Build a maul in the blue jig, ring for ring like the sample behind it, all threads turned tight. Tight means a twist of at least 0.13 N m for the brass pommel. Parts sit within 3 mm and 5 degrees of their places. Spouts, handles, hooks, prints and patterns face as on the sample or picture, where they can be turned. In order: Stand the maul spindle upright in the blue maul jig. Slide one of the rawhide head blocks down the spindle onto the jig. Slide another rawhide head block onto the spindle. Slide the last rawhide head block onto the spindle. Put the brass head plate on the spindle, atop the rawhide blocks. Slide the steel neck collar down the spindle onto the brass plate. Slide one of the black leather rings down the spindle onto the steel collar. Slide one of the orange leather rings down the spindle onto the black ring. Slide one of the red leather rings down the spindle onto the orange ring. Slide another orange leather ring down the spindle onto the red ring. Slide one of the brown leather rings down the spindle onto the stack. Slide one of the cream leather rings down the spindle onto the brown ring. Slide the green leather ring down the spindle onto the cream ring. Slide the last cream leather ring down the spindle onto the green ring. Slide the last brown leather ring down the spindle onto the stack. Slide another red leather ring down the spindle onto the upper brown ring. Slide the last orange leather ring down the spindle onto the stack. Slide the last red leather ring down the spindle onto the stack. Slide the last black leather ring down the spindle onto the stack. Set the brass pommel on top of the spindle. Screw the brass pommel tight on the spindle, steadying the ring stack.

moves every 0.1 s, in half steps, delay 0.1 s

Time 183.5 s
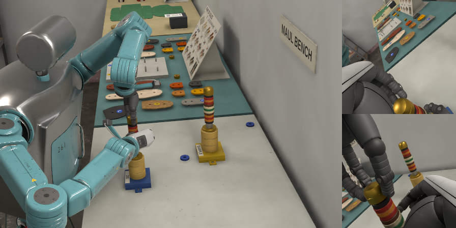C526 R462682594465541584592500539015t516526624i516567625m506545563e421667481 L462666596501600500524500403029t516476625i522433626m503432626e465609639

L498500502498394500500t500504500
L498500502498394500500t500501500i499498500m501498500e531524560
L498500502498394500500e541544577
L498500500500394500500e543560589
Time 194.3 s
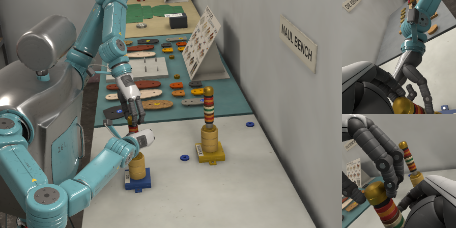C526 R462683594464541584592500539015t516526624i516567625m506545563e421667481 L461667595501600500438501579038t515480625i522427626m504427625e444590682

L504498497498398500500e519494419
L502498498498394500500e535508408
L502500500498392500500e547524404
L502502502498392500500e553538405
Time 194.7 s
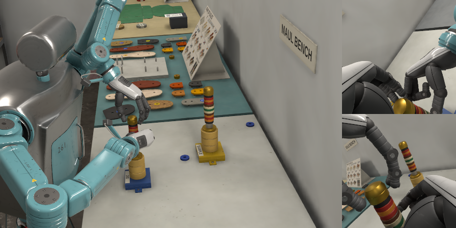C526 R462683594464541584592500539015t516527624i516568625m506545563e421667481 L462667595501600500404501528038t515480625i522427626m504427625e448589666

L502502502498394500500e538536412
L502500502500394500500
L500500502500394500500
L500500502498394500500
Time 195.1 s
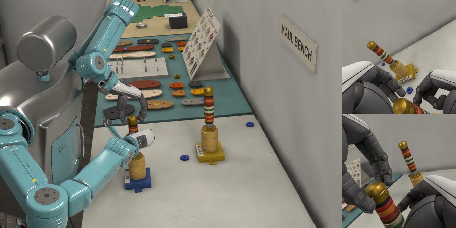C526 R462683594464541584592500539015t516526624i516568625m506545563e421667481 L462667595501600499418501443038t515480625i522427626m504427625e455595647

L503502504498394500500
L501502504500396502500e459486453
L499502504500398502500e413462442
L498496500498430498500e423470455
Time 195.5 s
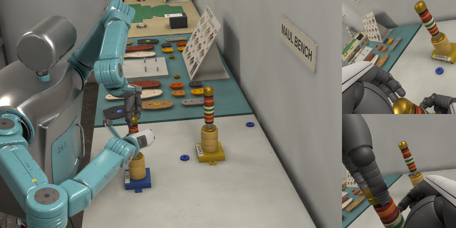C526 R462683594464541584592500539015t516526624i516568625m506545563e421667481 L463667596501600500482500402038t515480625i522427626m504427625e451595636

L500496498498470498500
hold
hold
Lt500498500i500503500m500501500
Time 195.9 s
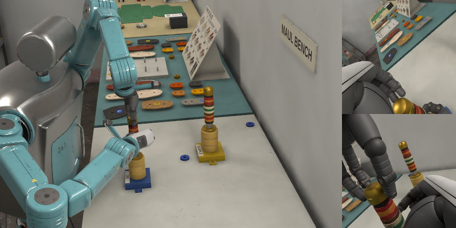C526 R462683594464541584592500539015t516527624i516568625m506545563e421667481 L463667596502600499515499401038t515480625i522427626m504427625e441591631

L500504500t500494500i500507500m500505500
L500506500t500494500i500507500
Lt500494500i500508500m500505500
Lt500500499i500508500m500505500
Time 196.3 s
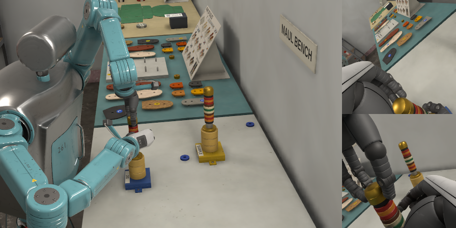C526 R462682594464541584592500539015t516527624i516568625m506545563e421667481 L462667596501600499514499401029t515476625i522432626m504431625e441592631

Li500502499m500505500
Lm500506500
Lt500493499i499508498m500501499
L500500500500508500500t501483497i499514497m500503498
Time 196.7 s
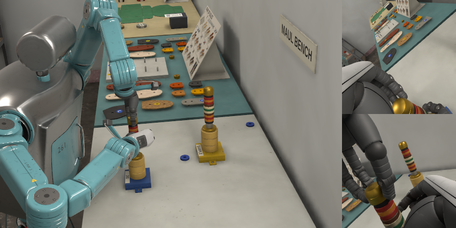C526 R462682594464541584592500539015t516526624i516568625m506545563e421667481 L462667596501600500514499401027t515477624i522435626m504435626e441592631

Rt501516496i502484496 L500502500500544500500t502479495i499516495m500505497e521502521
L500502498502584500500i499515495e555514543
L500500498502602500500t501479495i499516495m501506498e570526553
L499500496500606500500t502477493i498517494m501507497e552520553
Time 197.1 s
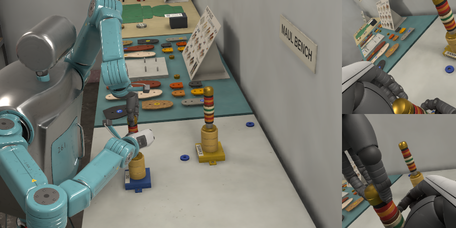C526 R462682594464541584592500539015t516526624i516567625m506545563e421667481 L462668596501600500483500402024t515475624i522437626m504436625e446593635

L499500496500606500500t502474492i498519493e538512555
L498500498502606500500t502473491i498520493m500508497
L498500498502606500500
L498500500502606500500
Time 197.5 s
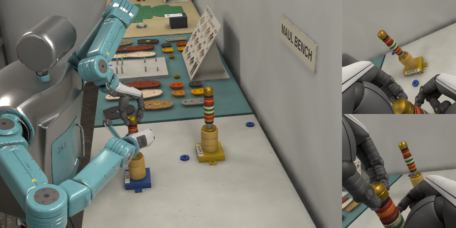C526 R462682594465541584592500539015t516526624i516567625m506545563e421667481 L462668595501600499418501443023t515474624i521437626m504435625e456596647

L498500500500606500500
L496500501502606500500e534538598
L496500501502606500500
L498500502502606500500e529564605
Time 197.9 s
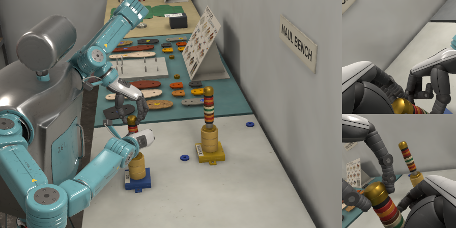C526 R462683594464541584592500539015t516526624i516567626m506545563e421667481 L462668595502600499402502518023t515474624i521437626m504435625e463601665

L498500502502606500500
L498500502502606500500
L500500502502604502500
L500500502502602502500
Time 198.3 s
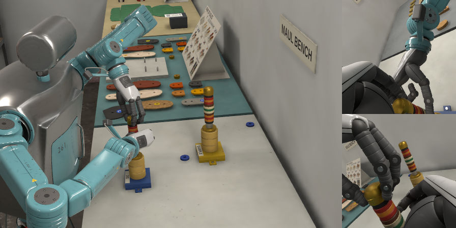C526 R462682594464541584592500539015t516526624i516567626m506545563e421667481 L461668595502600500443501582023t517474624i521436626m503436625e468616685

L498500502502602500500t497475491i500522491e528582512
L501500504502602500500t494476492
L503500504500582500500t493477492i499518493m501508497
L502500502500556500500t494480493i498510496m501511496
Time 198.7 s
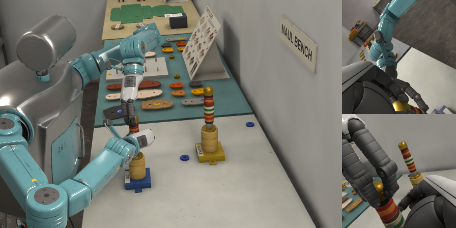C526 R463682594465541584592500539014t516528624i516569626m506545563e421667481 L461668595502600500513500599015t520470623i522444624m503435625e474633689

L502500500502540500500t495480493i499505499m501515494
L504500499502536500500i499501500m501516493
L504500499502536498500
L504500499502538498500t500481492i499509496m502512496e510504472
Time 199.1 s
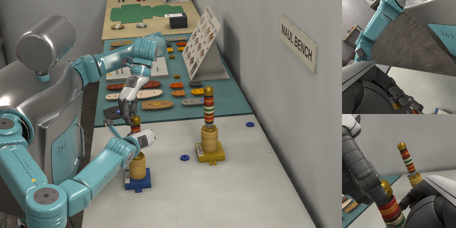C526 R463682594465541584592500538013t515529624i515570626m506545563e421667481 L461668596501600499547501589006t518464623i521451622m503435625e477639685

L504500499502558498500
L504500499504586497500t499482493
L504500499504602497500i500509496m500510497e519512408
L504500499504608497500t497483493i499510496m500509497e512498401
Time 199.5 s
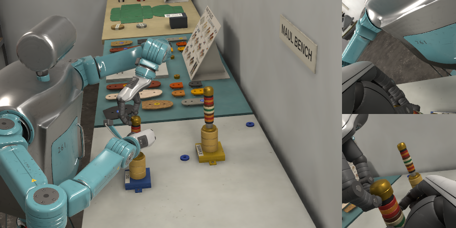C526 R463682594465541584592500538013t515529624i515570626m506545563e421667481 L461668596501600499574500568002t520462622i520452622m504439625e480642675

L504500499504608497500t497483493i499512495m500508497e504490402
L506500497504608497500e498486399
Rt501512496i502484495 L504500497504608497500t500484493i500514494m500504499e487460413
Ri500492498 L502500498504608497500t500483493i498514494m500502500e474420431
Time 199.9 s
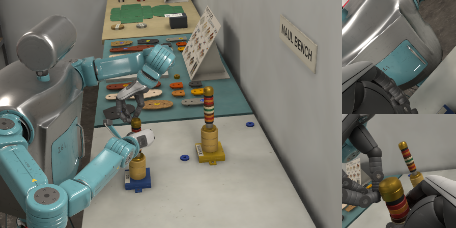C526 R462682594464541584592500539002t516535622i517559624m506545562e421667481 L462668596501600499599498486000t518459621i522450624m504449621e482641656

Rt500508498i500494499e500500502 L500498500504608497500t497506503i499497502m500494504e456380446
Rt500508498i500497499 L500498500502574498500t497502503i500500501m500498504e461408467
Rt500505499i500501500 L500498500502530500500t497500502m500500503
Rt500503500i499503501 Lt498498501m500504501
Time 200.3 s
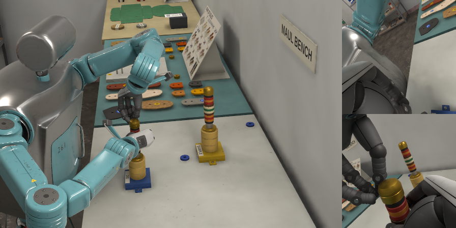C526 R462682594465541584592500539002t516533623i516557624m506545562e421667481 L462667596501600499567498426000t517460623i520447626m504446625e475623644

Rt500501500i499504501m500500502 L502502498500502498500t498498499i500504498m500501499
Rt499500500i499504501m500500503 Lt498494498i500507498m500502499
Rt500499500i500502500m500499504 Lt498497499i500505499m500500499
Rt499497501i499504501m500499512
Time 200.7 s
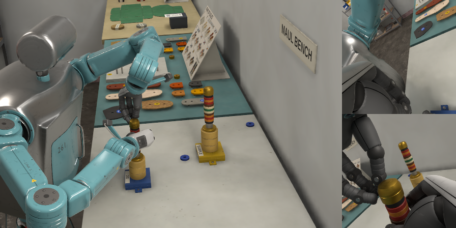C526 R462682594465541584592500539006t516532624i516561625m506545563e421667481 L462667596501600499564499423000t517458624i521448626m504449625e474622644

R500500500m500499512 L500500500500500500500i499505498
Rm500500511
Rm500500508 Lt498500499i499505498
Rm499501507
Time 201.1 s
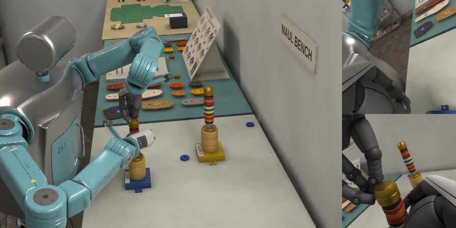C526 R463682593465541584592500539012t515527625i515565626m507543572e420667481 L462668596501600499564499423000t517456624i522447626m504449624e475622644

Li500505498
Rt500504499
Rt500506499 Lt498501500
Rt501507499 Li499504499
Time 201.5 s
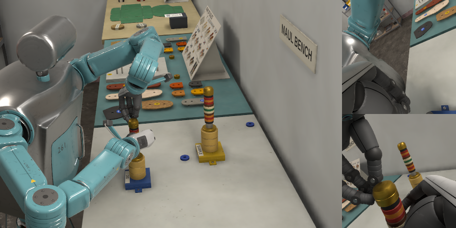C526 R463682593465541584592500539015t514525625i515565626m506544576e420667481 L462667596501600499564499423000t517456623i522447626m504449624e475622644

Rm500500502
Rt501508499
Rt501508498m500500501
Rt501509498 L502498500t498505501i500501499m500497501
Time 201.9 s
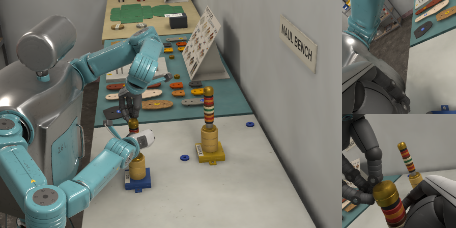C526 R463682593465541584592500539014t515525625i515565626m506544576e420667481 L462667596501600499564499423000t517456623i522446627m504449624e475622644

Rt501509498m500499501 L500496502t498516502i501489501m500487502e496490501
Rt501510498m500499501 L500490502t498526501i500478500m500482501e492482501
R497500507m500499500 L500484500t497528502i500477500m500480500e488476504
R495500509t501511498 L502482498t496528501m500485499e488476498
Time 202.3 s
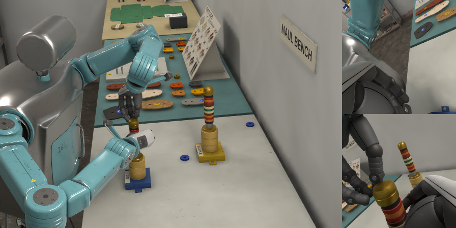C526 R463682593465541584592500539013t515526625i515565626m506544575e420667481 L462666597501600499564499423010t518462623i522436627m504438626e474621645

R496500513t501511497 L500478498t495524501i499494499e486474498
R499500510t501512497m501499501 L500482498t495516499m500496500e486476498
R499500508 L500484498t498503500e488480500
R499498506i501497499m500499500 L500488498t500494500e490484499
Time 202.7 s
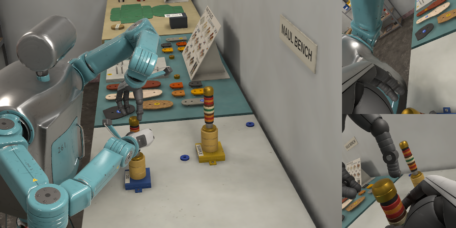C526 R462683595464541584592500539010t516530624i515566626m506544575e422667482 L462663597501600499564499423052t515489624i521422626m504424625e471615644

R499498506t499506498 L500492498t501491501i500501500e492488497
R499500504i501495499 L500496498e495494497
R499500504t499505499i500495499 L500496498e498496498
Ri500494499 Le498496498
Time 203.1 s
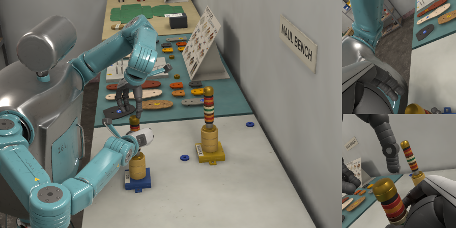C526 R462683597464541584592500539009t515531624i515568626m506543574e423667482 L462661596501600499564499423047t514485624i521422626m504423625e469613644

Rt500504499
Ri501494499m500501501
Rt500504499i501493498
hold
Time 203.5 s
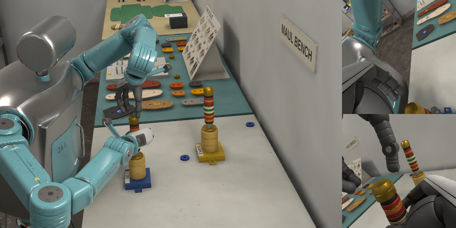C526 R462683597464540584592500539009t515531624i515567626m506543574e423667482 L462660596501600499564499423046t515484625i521423626m504423625e469612644

Rt500504499
Rt500504499
Rt500504499i500493498 L500502500500496500500i500502500
L500504500500484500500t501495499i500505499m500502500
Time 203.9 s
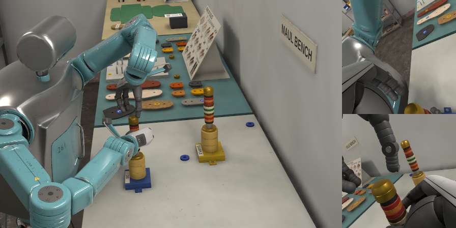C526 R462683597464541584592500539009t515530624i515566625m506543574e423667482 L462660596501600499564498423046t515484625i521423626m504423625e469612644

R498500498m499501502 L502510500500474502500t500499500i500502500m500501500
R496500499t501504500i501493499 L502516500500470502500t501496500i500503500m500502500
L500522500500470502500t500500501i500499500e506504513
R498500500 L498526500500472502500
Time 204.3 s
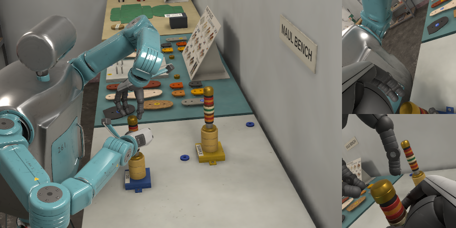C526 R461683597465541584592500539010t515529625i515565625m506543574e422667482 L462663596500600499577499437040t515481624i521427626m504425625e470614646

Rt500504499 L500524500500476500500t500501500
L500518500500484500500
Rm500501502 L500512500500490500500
hold
